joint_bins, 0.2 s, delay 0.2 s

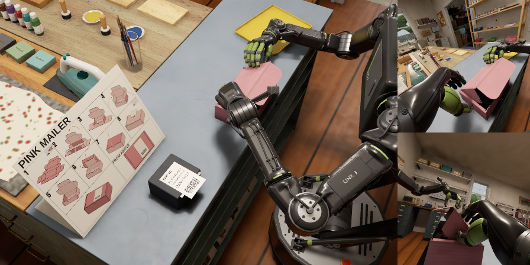R joints 15 33 -9 94 128 -67 -57, 436 -132 967, -4 89 -46, 39 44 81, 34, tips 15 23 124, 21 74 125, 4 71 125, -13 67 121, -27 69 109. L joints 66 55 -61 110 98 -49 7, 464 94 1017, -12 -45 -88, -71 66 -25, 51, tips 15 -14 125, 21 -79 125, 4 -80 125, -12 -80 122, -27 -82 109. Torso joints 410. Base. Camera 341 941 1955, 18 -59 -79, -96 -28 -1

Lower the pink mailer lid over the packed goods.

128 128 128 128 128 128 128 90 128 128 128 128 128 128 128 128 128 128 128 128 128 128 128 142 122 121 139 100 103 171 135 128 128 128 128 128 128 128 128 128 128 128 128 128 128 128 128 128 128 128
